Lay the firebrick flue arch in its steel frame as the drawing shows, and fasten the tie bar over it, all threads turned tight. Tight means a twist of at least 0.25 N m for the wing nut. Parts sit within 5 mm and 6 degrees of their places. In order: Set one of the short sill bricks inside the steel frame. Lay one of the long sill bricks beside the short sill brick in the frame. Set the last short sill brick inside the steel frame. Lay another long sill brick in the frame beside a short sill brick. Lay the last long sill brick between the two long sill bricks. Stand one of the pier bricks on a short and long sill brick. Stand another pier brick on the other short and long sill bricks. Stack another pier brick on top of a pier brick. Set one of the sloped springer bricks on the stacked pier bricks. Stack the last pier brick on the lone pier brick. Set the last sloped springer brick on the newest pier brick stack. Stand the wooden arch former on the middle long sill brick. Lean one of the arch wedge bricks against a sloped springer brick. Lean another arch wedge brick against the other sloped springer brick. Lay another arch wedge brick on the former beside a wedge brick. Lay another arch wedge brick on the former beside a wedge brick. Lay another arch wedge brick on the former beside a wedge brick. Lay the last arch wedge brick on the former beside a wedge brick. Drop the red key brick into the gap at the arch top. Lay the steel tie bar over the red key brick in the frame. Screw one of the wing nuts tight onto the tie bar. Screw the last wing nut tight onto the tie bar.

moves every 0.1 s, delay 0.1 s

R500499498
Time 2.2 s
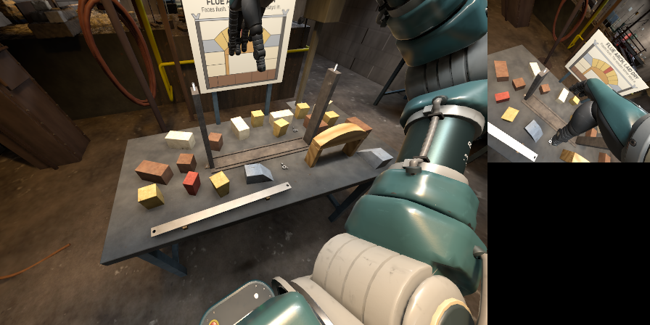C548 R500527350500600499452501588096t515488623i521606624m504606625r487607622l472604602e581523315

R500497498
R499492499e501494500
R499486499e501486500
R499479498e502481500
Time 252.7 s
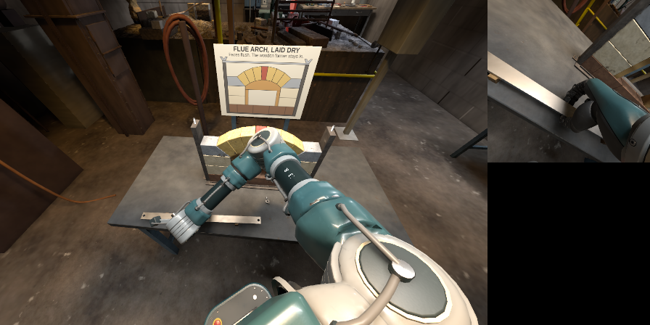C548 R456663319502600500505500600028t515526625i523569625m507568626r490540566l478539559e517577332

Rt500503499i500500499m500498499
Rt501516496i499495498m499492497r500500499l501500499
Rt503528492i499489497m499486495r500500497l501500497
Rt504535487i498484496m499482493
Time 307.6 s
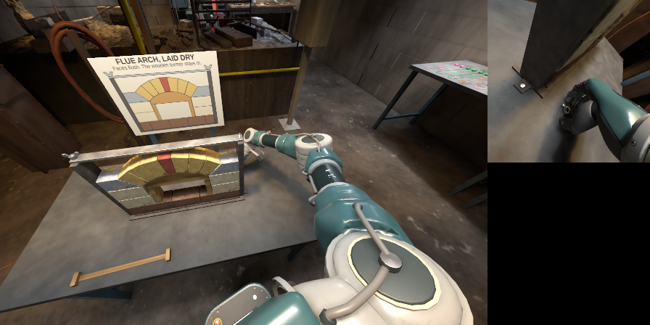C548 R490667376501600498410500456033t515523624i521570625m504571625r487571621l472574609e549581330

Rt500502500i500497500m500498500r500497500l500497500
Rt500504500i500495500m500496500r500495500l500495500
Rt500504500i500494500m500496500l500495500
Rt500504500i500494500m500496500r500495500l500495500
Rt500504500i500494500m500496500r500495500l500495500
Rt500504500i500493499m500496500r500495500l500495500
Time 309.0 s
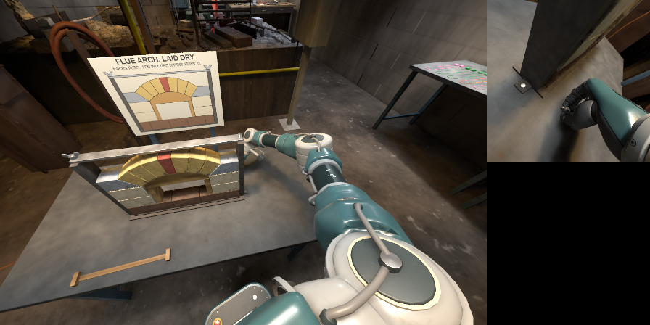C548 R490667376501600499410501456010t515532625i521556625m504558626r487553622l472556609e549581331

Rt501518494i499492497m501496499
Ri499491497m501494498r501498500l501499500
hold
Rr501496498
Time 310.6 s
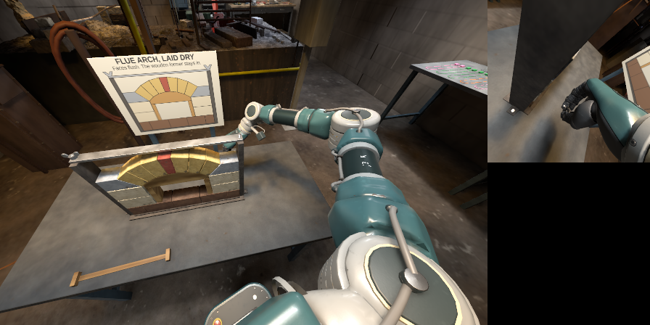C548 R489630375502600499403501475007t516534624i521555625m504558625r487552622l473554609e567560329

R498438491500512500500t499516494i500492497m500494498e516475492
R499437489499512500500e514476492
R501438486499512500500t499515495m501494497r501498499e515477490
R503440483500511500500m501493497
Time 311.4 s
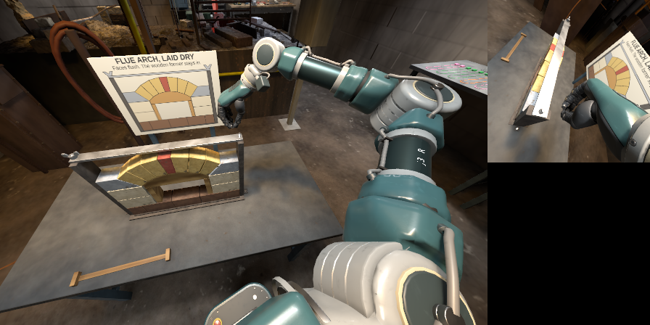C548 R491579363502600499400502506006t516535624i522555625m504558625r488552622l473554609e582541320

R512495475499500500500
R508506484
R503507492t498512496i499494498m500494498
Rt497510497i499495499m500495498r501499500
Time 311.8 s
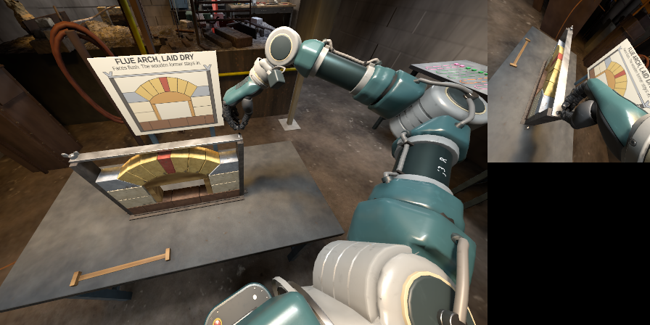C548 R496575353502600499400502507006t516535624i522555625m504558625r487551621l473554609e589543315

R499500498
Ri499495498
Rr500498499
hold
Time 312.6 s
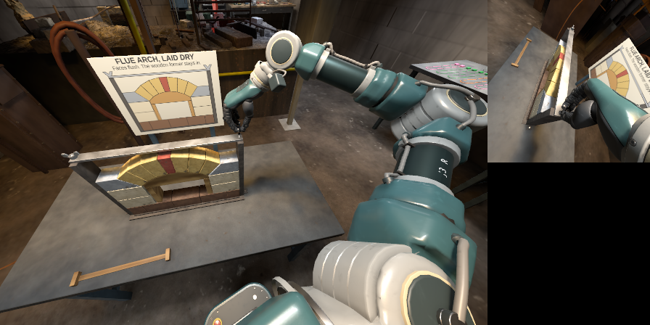C548 R496575352502600498400502507007t516535624i521555625m503558625r487552622l473554609e589543315

hold
R500503498
R501505497
R501506498e503498497
R500506498e502499498
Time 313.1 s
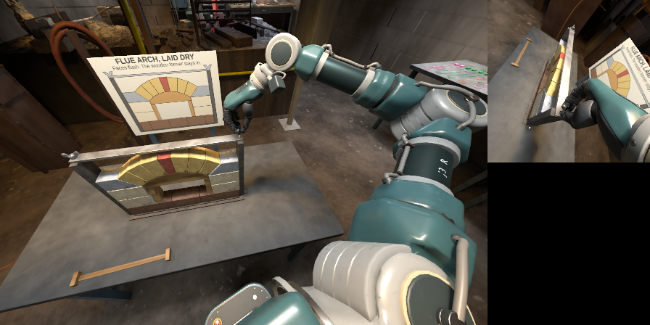C548 R497577352502600498400502507007t516535624i521555625m503558625r487552622l473554609e590543314

R499504498
R499504499
R499503499
R500503498500502500500
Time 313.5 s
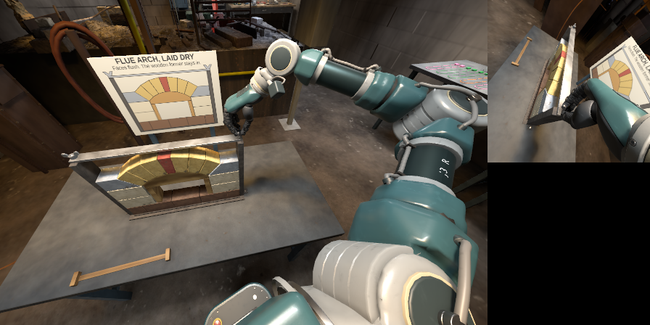C548 R496579352502600498400502507007t516535624i521555625m503558625r487552621l473554609e590543314

R499502498500513500500
R499500499500526500500
R499500499500538500500
R498500499501544500500m501494497
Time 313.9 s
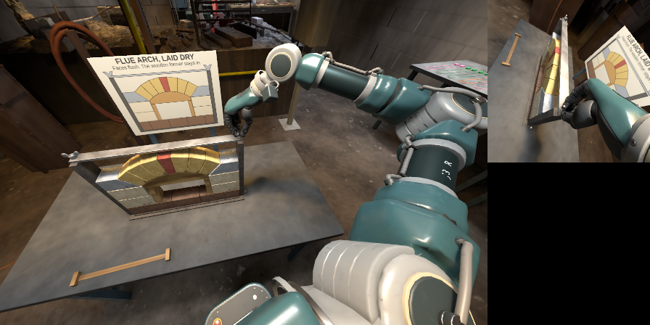C548 R496580352502600498403502526007t515534625i521554625m503558625r487553622l473554609e592543313

R499500499501547500500t499513495
R499500500500549500500t499515495i499494498m501493497r501496498e488487508
R499500500500551500500
R499500500500554499500t499513496
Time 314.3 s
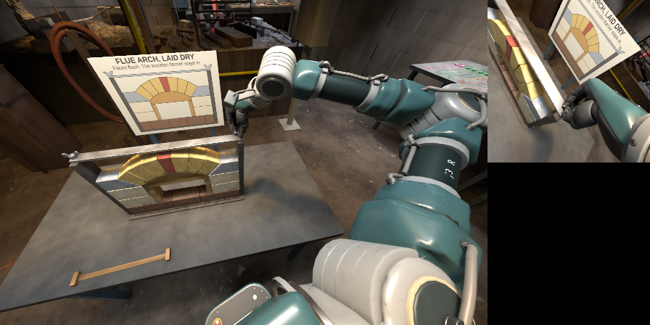C548 R496580353502600499449502586006t515535624i521555625m504559625r487553622l473554609e588538316

R499500500500556499500t498510497i500495498m500493497r500497499e458477524
R499499501500557500500
R500499500500549500500t499512496
R500499499500527499500t499515495i499495498m501493497r501496498
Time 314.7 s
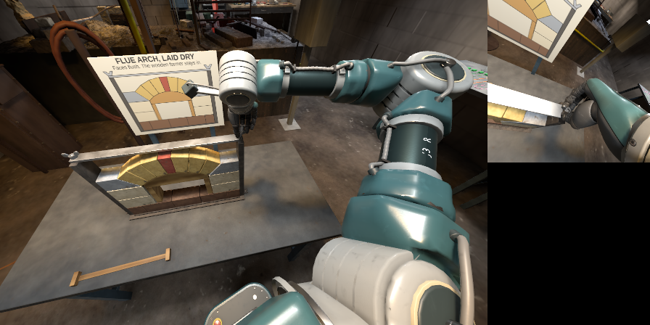C548 R496579354501600499528501596006t515534624i521554625m503558625r487553622l473554609e570530325

Rt499514495
R500499498500501500500t499512496i499496499m501494497
Rt499513496r501497499
Rt499515495i500495498m501493497
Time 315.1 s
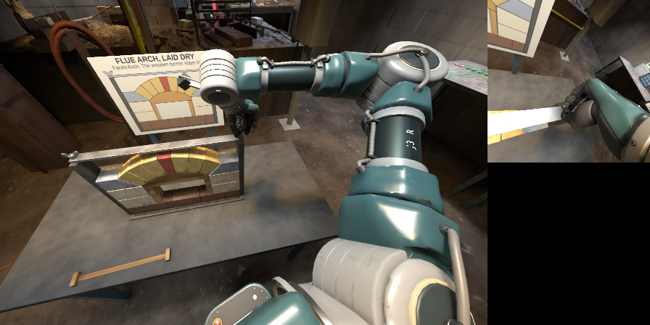C548 R496579354502600499542500591006t515535624i521554625m504558625r487552621l473554609e568530326

Rt499509497i500497498m500496498r500498499
R499498498t500501500i500499500m500499500r500499500
Rt500499500i500501500m500501500r500501500l500501500
R498498498500499500500t500498500i500501500m500501500r500502500l500502500
R497498500500498500500t500498500i500502500m500502500r500502499l500503500
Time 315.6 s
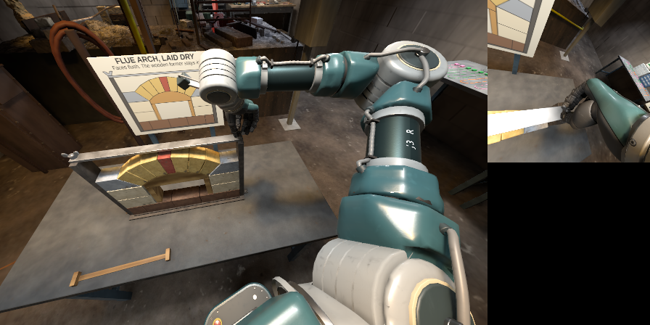C548 R496579354502600499541500591010t515533625i521556625m504560626r487554622l473555609e568529326

R495498504500496500500t500497500i499503500m500502500r500502499l500503500e501497499
R494499508500494500500t500494500i500509500m500507499r500509499l500507500
R495500513501492500500t500489499i500514500m500512499r500514500l500515500
R497500516501491500500t500491500i500513501m500510500l500515500
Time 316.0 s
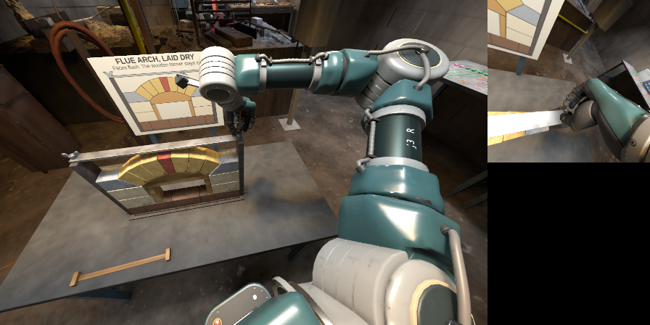C548 R494579357502600499535501594019t515529625i521562625m504565625r487560621l473560609e568529326

R501500517500491500500i500508500r500510501l500511500
R505500515500491500500i500503500l500505500
R509500511500491500500
R512499506501490500500t500505499
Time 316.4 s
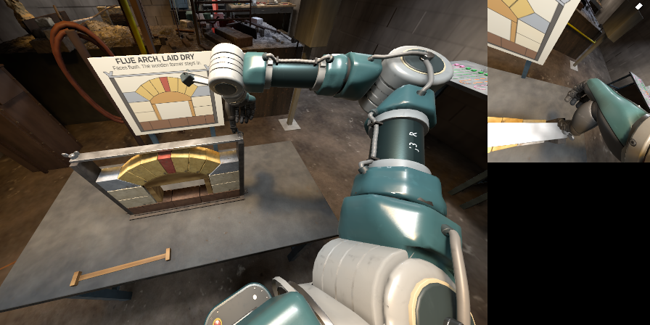C548 R495579364502600498522501598040t516517625i521572625m504573625r487572622l473574609e571531325

R513499500501490500500
R513499494500490501500t497506499
R510500489500490500500
R507500485500490500500t495502500
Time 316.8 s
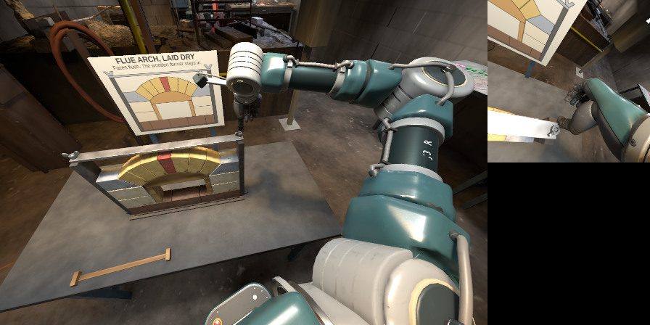C548 R500579364502600499507501600034t518523624i521572625m504573625r487572622l473574609e579534321

R501500482500490500500t495499500
R495500481500490500500t495496500
R489501482500490500500t496494500
R485501486500490500500t498492501
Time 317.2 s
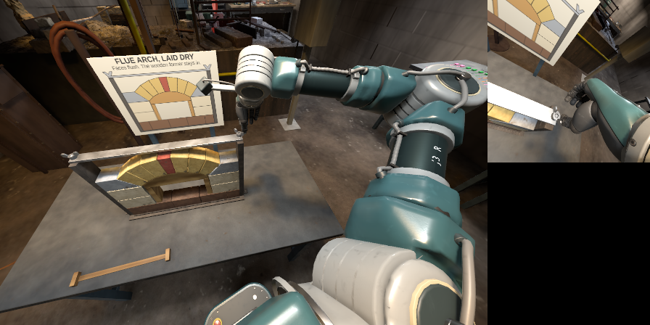C548 R500579358502600499493501600029t513528623i521572625m504573625r487572622l473574609e583536318

R482500491500490500500t501492501e494496503
R480500496500490500500t503493501e492495504
R481500502500491500500t505496501
R484500507500491500500t507499501
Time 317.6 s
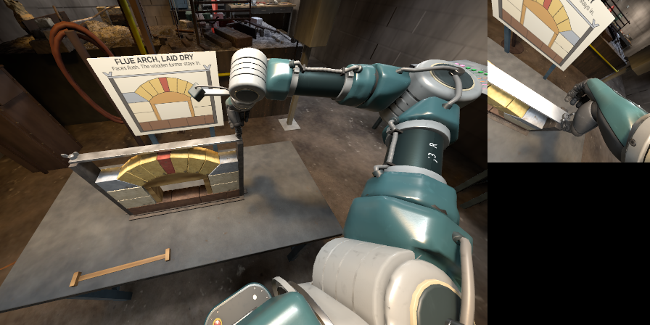C548 R492580356502600499477502597041t510516624i521572625m504573625r487572622l473574609e579534321

R489499511500491500500t507502501
R495499513500490501500t506505500
R501499513500490501500t504507500
R506500511500491500500t502508499
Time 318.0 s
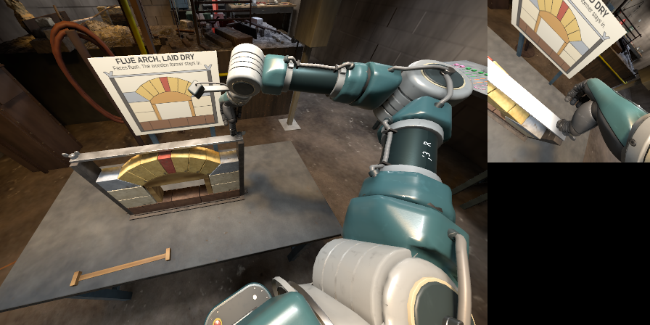C548 R489580362502600498463502593041t518516625i521572625m504573625r487572622l473574609e580536321

R510500508501491500500t499508499
R513500503501490500500t497507499
R514499497500490500500t496505499
R513499492500491500500t495503500
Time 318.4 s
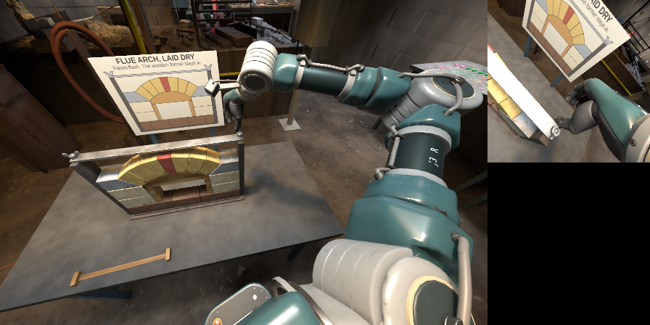C548 R493580364502600499451502587034t520523624i521572625m504573625r487572622l473574609e584538319

R510500487500491500500t494500500
R506501483500490500500t493497501
R501501480500490500500t493494501
R496501480500490500500t495491501
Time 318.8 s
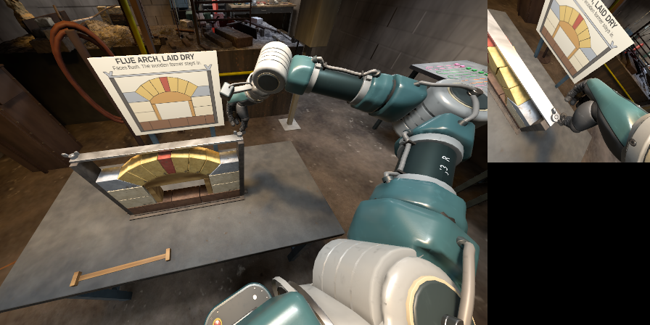C548 R497580359502600499440502580027t515531623i521572625m504573625r487572622l473574609e589541315

R490501481499490500500t499488501
R484501484499490500500t503489501
R481500490500490500500t505492501e491494506
R481500496500490500500t507496501
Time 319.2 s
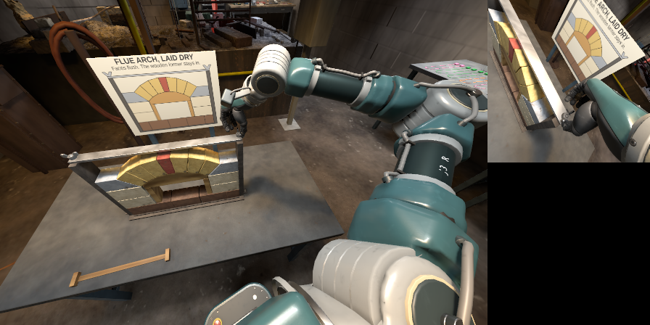C548 R492580354502600499429502570039t508518624i521572625m504573625r487572622l473574609e589541315

R483499502500491500500t508501501
R486500507500491500500t508505500
R491500511500491500500t506507500
R497500512500490500500t503509500
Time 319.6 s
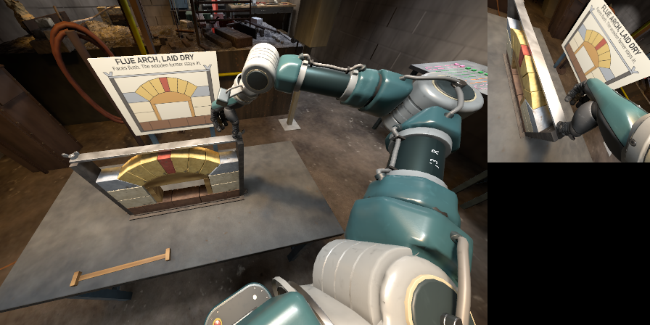C548 R486580356502600499419502559044t517513625i521572625m504573625r487572622l473574609e584539318

R503499511500490500500t500510499
R508499509501491501500t498509499
R512499506501491501500t496507499
R515500501500490500500t495504499
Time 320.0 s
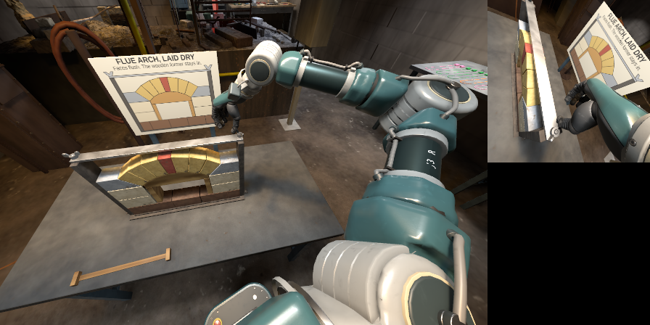C548 R488580360501600499412502547034t521523624i521572625m504573625r487572622l473574609e584540319

R516501495500490499500t494501500
R514501490500490499500t493498500
R511500485500490500500t494494501
R507501481500490500500t495491501
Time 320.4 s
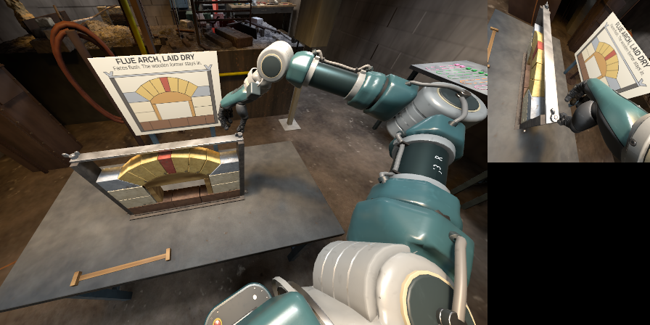C548 R493580358502600499405502532027t514530623i521572625m504573625r487572622l473574609e589543315

R501501479499490500500t498489502
R495501479499491499500t501488502
R489501481499491499500t505491502
R485501485500490500500t508495501
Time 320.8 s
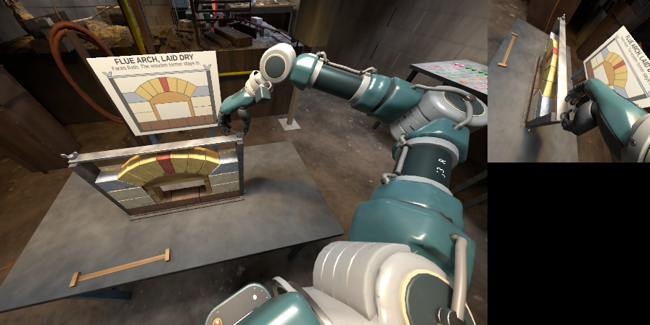C548 R493580351502600499402502520038t507519624i521572625m504573625r487572622l473574609e589543315

R483501491500490500500t509500500e489495508
R483500496500490500500t509504500
R485499502500491500500t506508499
R489500507499491500500t503510499
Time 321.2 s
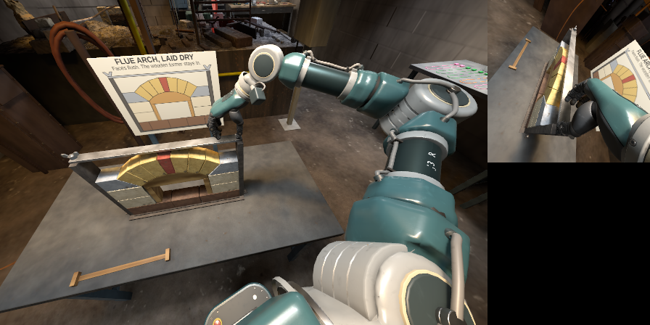C548 R486580350502600499400502505045t517512625i521572625m504573625r487572622l473574609e585541318

R494500511500490500500t500511499
R500500512500490500500t498510499
R506500510500490500500t496507500
R511500508500490500500t495504500
